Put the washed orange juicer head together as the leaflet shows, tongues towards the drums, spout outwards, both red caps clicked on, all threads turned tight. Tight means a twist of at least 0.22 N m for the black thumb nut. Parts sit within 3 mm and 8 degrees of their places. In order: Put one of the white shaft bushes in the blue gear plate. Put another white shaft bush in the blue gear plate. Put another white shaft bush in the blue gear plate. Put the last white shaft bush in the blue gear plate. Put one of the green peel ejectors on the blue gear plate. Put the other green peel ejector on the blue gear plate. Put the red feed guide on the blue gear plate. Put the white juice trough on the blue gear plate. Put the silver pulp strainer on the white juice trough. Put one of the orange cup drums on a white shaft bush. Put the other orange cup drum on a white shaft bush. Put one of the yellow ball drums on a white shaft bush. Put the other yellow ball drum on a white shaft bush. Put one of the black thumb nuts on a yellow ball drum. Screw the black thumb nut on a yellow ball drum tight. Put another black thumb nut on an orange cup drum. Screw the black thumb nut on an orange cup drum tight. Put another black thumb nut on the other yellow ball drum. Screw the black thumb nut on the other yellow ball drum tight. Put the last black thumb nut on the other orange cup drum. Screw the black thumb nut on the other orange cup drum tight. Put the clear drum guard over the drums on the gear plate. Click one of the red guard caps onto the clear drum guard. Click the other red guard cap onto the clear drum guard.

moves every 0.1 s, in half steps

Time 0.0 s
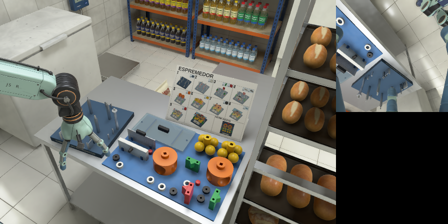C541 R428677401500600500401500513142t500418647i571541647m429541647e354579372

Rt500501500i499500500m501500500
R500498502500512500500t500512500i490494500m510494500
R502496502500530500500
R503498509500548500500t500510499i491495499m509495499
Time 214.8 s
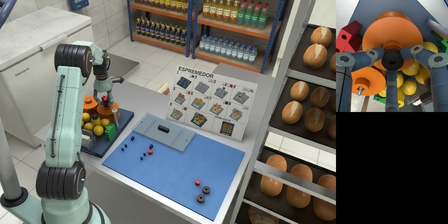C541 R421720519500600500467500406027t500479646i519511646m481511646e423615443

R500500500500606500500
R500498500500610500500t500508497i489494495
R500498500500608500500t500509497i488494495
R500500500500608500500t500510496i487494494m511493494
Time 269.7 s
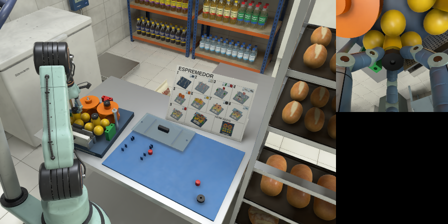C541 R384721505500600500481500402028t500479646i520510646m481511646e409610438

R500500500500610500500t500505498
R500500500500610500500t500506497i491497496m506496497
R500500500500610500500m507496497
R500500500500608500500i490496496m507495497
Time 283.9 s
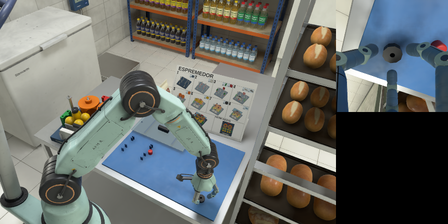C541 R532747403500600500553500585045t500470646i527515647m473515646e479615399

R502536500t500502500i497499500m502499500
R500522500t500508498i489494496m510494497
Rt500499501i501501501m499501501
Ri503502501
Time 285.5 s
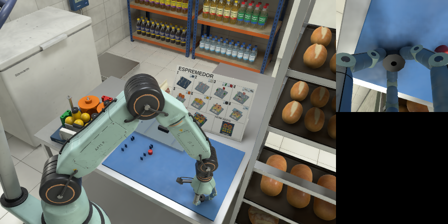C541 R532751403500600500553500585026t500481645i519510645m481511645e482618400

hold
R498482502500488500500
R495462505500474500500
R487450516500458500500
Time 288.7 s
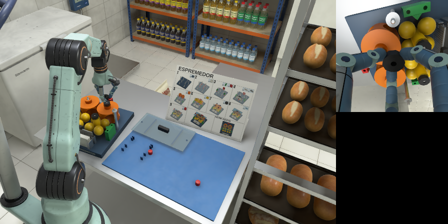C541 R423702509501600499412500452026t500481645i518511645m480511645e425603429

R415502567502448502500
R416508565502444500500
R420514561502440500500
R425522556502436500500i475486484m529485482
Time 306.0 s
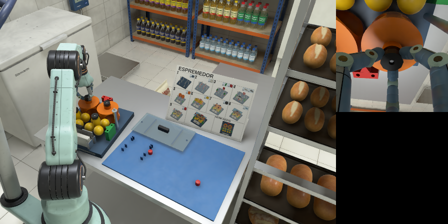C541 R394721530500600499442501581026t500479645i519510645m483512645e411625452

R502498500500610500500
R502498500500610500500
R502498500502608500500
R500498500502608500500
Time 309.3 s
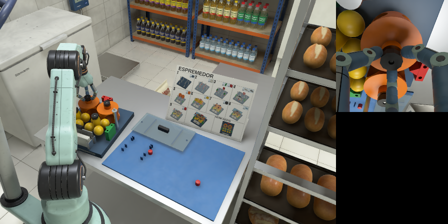C541 R394721530500600500563500578033t500476645i521512645m479512646e411624451

R500500500498390500500
R500500500498392500500
R500500500500390500500
R500500500500392500500i499500500
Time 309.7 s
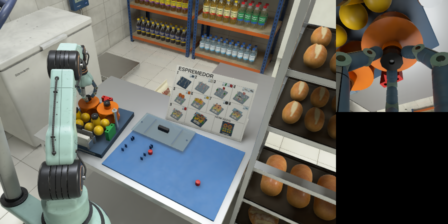C541 R394721530500600500485500599033t500476645i521512646m479512646e411625451

R502500500500390500500
R500500500500390500500t500499500i500501500m499501500
R500500500500390500500t500499500i501500500
R500500500500392500500
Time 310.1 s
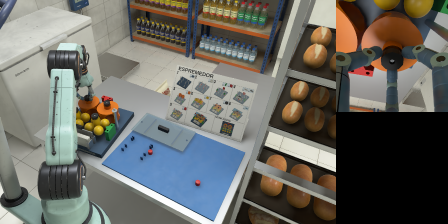C541 R395721530500600500417500556034t500475645i521513646m478513646e411625451

R500500500500390500500i501500500
R500500500500392500500t500498500i502501500m498501500
R500500500500390500500t500498501
R500500500500392500500i501501501
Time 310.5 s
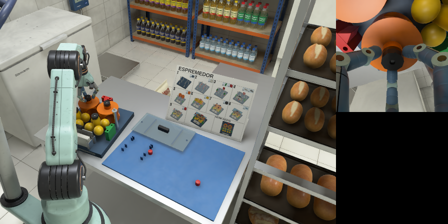C541 R395721530500600499403500475037t500474646i523513646m477514646e411625452

R500500500500392500500t500499501i501501501
R500500500500390500500
R500500500502390500500t500504500i496498500m503498500
R500500500502392500500
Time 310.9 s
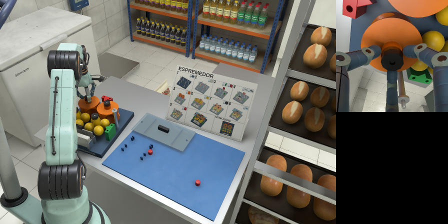C541 R395721530500600500453500411038t500474646i523514647m477514646e411625451

R500500500500400500500t500504500i496497500
R500500500500436500500t500501500i499499500m500499500
R500500502500486500500t500506498i492495497m507496498
R500500500500544500500t500512495i485491492m514492493
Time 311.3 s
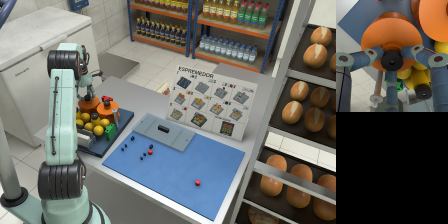C541 R395721530500600500498500400030t500478646i520512646m479512646e411625452

R500500500500588500500i486492493
R500500500500606500500t500509496m512492494
R500498500500610500500t500509496i485494493
R500498500500608500500t500510495i484493492m513491493
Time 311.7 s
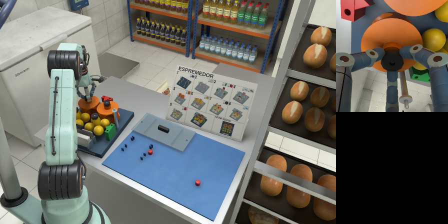C541 R395721530500600500432500427027t500479646i519510646m481512645e411625451

R500500502500610500500t500511495i483493492m514490493
R500498502500608500500
R500498502500610500500
R500500502500612500500
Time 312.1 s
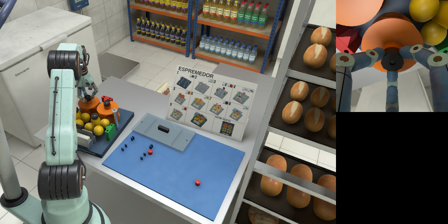C541 R395721530500600500400500502027t500480645i519510646m481511645e411625451

R500498502500608500500
R500498502500608500500
R500500502500610500500
R500498502500608500500t500510495i483494492m512491493
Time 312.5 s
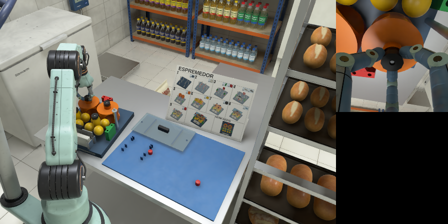C541 R394721530500600500434500575027t500479645i519510646m481511645e411625451

R502498502500610500500
R502500502500610500500
R502498502502610500500t500512495i482494491m514490492
R502498502502608500500t500513495i481494491m515490492
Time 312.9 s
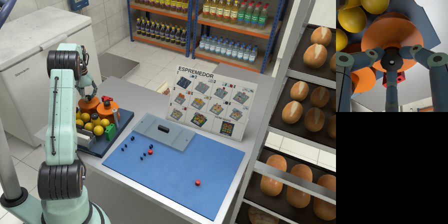C541 R394721530500600500511500599027t500479645i519510646m481510645e411625451

R502498502500610500500t500514494i480493490m516490491
R502498500500610500500
R502498500500608500500t500513494i481494491
R502498500500608500500i482494491m515490492
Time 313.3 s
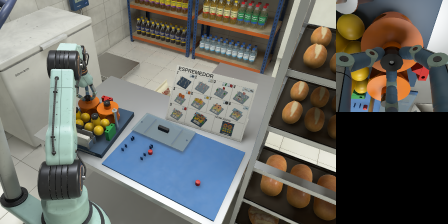C541 R394721530500600500582500558027t500479646i518510646m481510645e411625452

R502498500500608500500
R502500500500610500500
R502500500500608500500t500512495i483494492m515491492
R502498498500610500500
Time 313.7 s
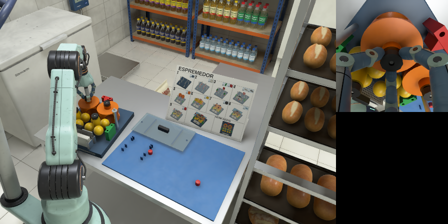C541 R394721530500600499598500480027t500479646i518510645m480510645e411625452

R500498498500610498500t500509496i488496494m512493494
R500500500500610498500t500503499i496498499m504498499
R500500500500602500500t500499500i501500500m499500500
R500498500500562500500t500497500i502501500m497501500
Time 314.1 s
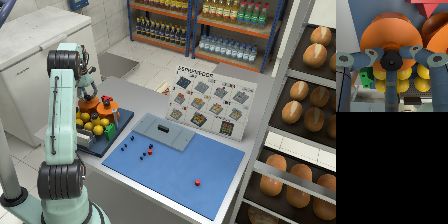C541 R395721530500600499552500415029t500478646i519510646m480511646e411625452

R500500500500520500500t500497500i502502500
hold
hold
R500500500500500500500t500499500i502501500
Rt500498500i502501500m499501500
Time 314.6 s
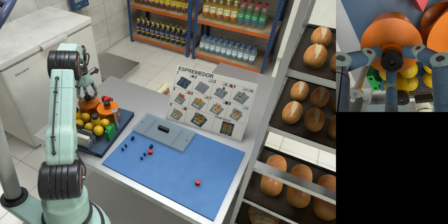C541 R395721530500600499544500410035t500475646i522512646m477512646e411625452

R500500500500492500500t500498501m499502501
R500500500500454500500t500498501i502501501
R500500500500414500500
R500500500500398500500t500499500i501501500
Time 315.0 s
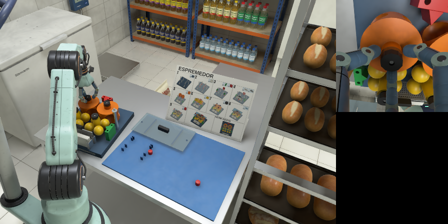C541 R395721530500600499578500437039t500473647i524513647m476514646e411625452

R500500500500394500500
R500500500500392500500
R500500500500392500500
R500500500500394500500
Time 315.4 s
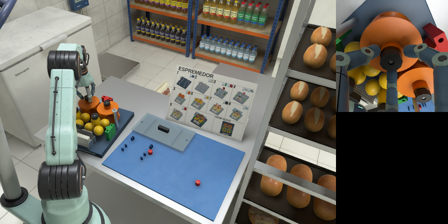C541 R395721530500600500599500515040t500472647i524514646m476514646e411625452

R500500500500392500500
R500500500500394500500
R500500500500394500500
R500500500500392500500
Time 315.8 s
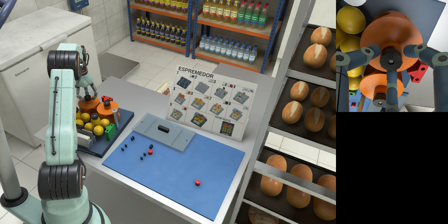C541 R395721530500600500557500582040t500472647i524514646m476514646e411625452

R500500500500394500500
R500500500500392500500
R500500500498394500500
R500500500498394500500
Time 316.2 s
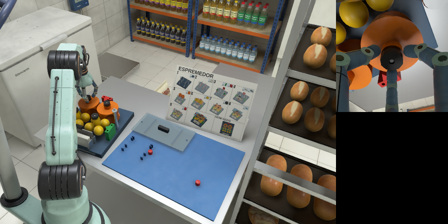C541 R395721530500600500479500598040t500472647i524514646m476514646e411625452

R500500500500392500500
R500500500500394500500
R500500500500392500500
R500500500500394500500
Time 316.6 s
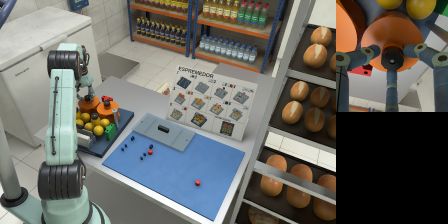C541 R395721530500600500415500552040t500472647i524514646m476514646e411625452

R500500500500394500500
R500500500500392500500
R500500500500394500500
R500500500500394500500
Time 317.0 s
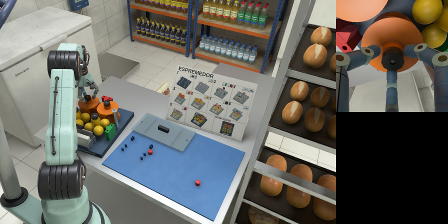C541 R395721530500600499404500473040t500472647i524514646m476514646e411625452

R500500500500394500500
R500500500500394500500
R500500500502394500500t500505500i496498500m504498500
R500500500502390500500
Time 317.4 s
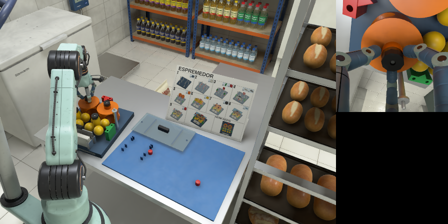C541 R395721530500600500454500411036t500475647i522513646m478513647e411625452

R500498500500400498500t500505500i496498500m504498500
R500500500500438498500t500503499i497498499m504498499
R500500500500478500500t500508496i489494495m512493494
Rt500510496i488492494m514493494
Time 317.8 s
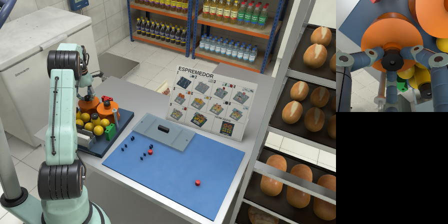C541 R395721530500600500491500400028t500478646i519511646m480511646e411625452

Rm513493494
Rt500508497i490494496m512494495
hold
Ri491495496
Rt500507497m511495495
hold
Ri492495496
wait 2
R500498498500544500500t500511495i486492493m516492492
R500498498500588500500t500515493i482489490m520489489
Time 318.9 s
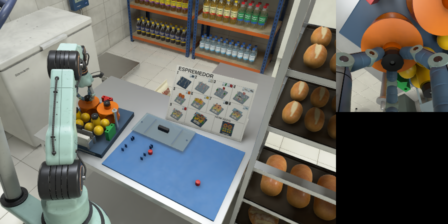C541 R395721530500600500476500403027t500479646i519510646m481511646e411625452

R500498500500602500500t500516492i479490488m521488487
R500498500500604500500t500518491i476489486m523486485
R500498500500606500500t500520490i474488484m526484483
R498496500500606500500t500521489i472487482m527483482
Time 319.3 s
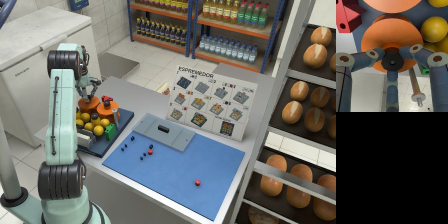C541 R395721530500600500415500448026t500480645i519509645m482511645e411625452

R498496500500606500500m526483482
R500496500500604500500i472488482
R500496500502604500500
R500496502502606500500
